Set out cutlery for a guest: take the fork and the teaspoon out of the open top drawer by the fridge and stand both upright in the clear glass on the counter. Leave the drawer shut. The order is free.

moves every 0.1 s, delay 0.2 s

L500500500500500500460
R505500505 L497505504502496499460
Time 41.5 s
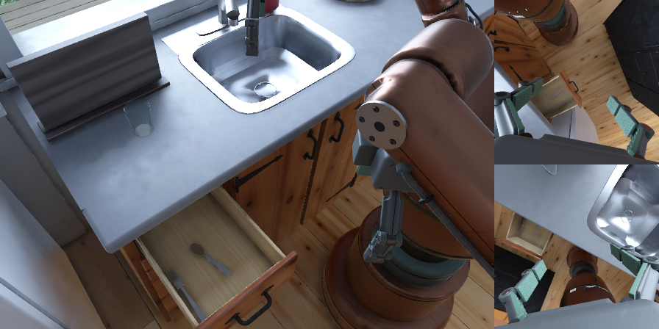C552 R505622430500600500512500599138e576574479 L545628321500600500488500401138e593603261

R513500513e507501520 L491514509504490496460
R524499524e515500535 L483526516508481493460
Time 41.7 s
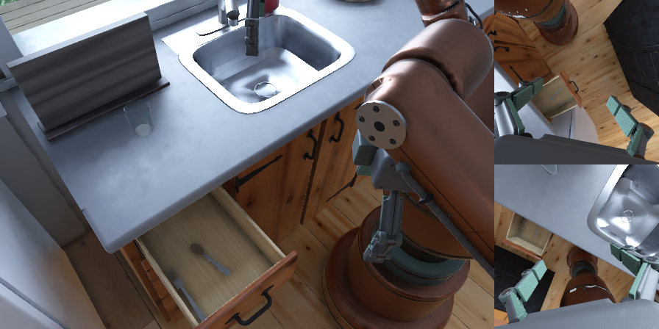C552 R505622430500600500512500599138e576574479 L545628321500600500488500401136e593603261

R534499533e524499545 L477534522510474490460e486507501
R541500542e529503553 L473540524512468487460e485509501
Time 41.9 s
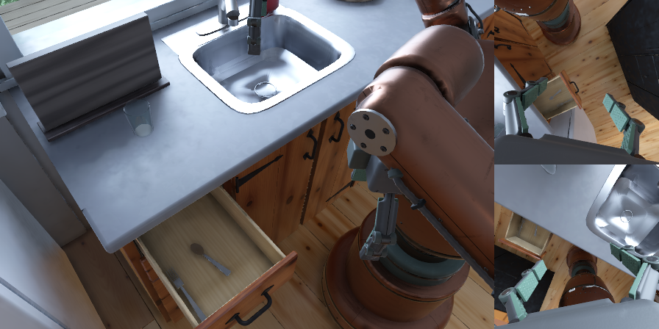C552 R507622432500600500512500599138e576574480 L544630322502600502494502400121e593603261

R547499546e534506557 L471543524514464485460
R548499547 L470544523514461484460
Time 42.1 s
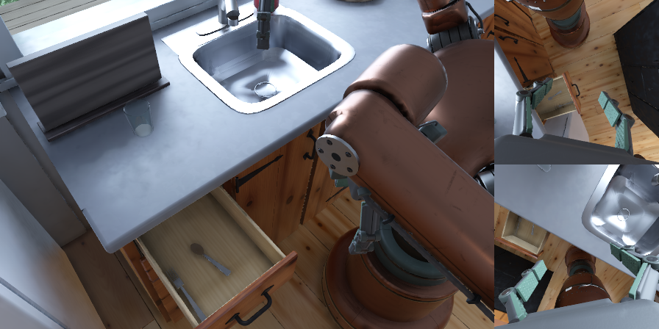C552 R512622438500600500512500599138e580574487 L540636326507599508509508401103e591603262

R547499546 L469543522515460483460
R542500541 L470541521514459483460
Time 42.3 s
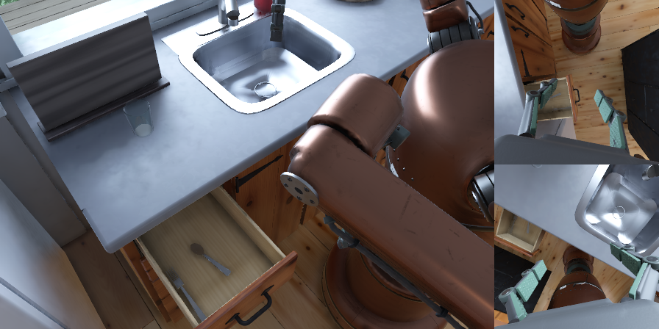C552 R520623445499600500512500599138e585574496 L535643330513598518529513405084e588605262

R536500535 L470540519514460482464
R525500524 L471538518514460482500
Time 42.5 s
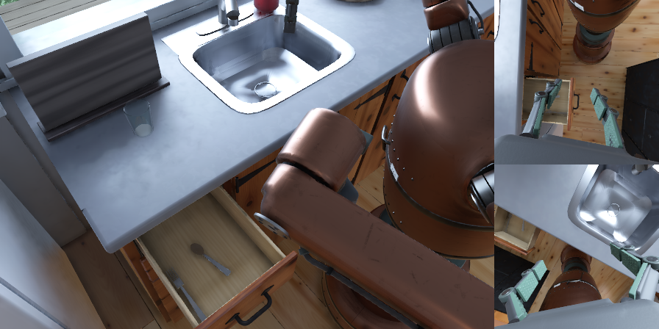C552 R527622452499600500512501599138e591576505 L530650334517594528551516415066e586606262

R514500514 L471538516514460481500
L471536516514459482500
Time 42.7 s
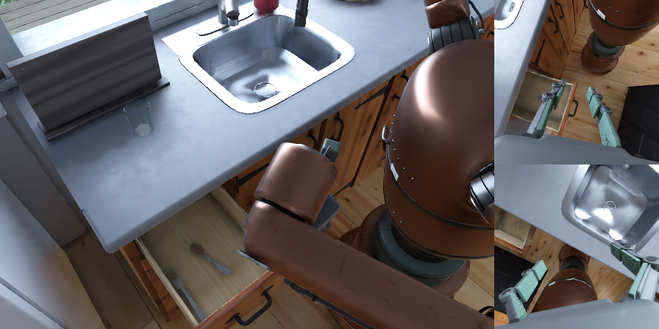C552 R533623458499600499512501599138e596578512 L526656337519590539570516430048e585608261

R502499501 L471536514513459481500
L471535514513459481500e500520492
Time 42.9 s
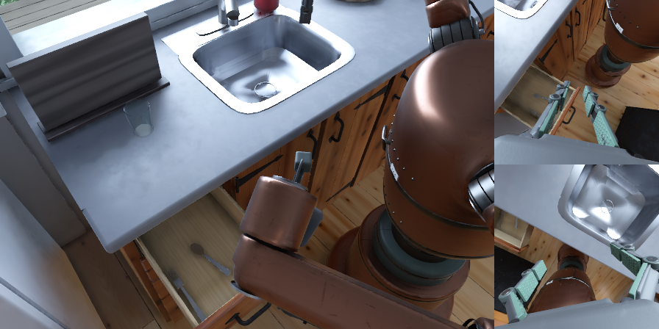C552 R535623460499600499512501599138e599579515 L521662339519585550585512448035e583610261

Re502497498 L471534513513460481500
L471533513513460481500
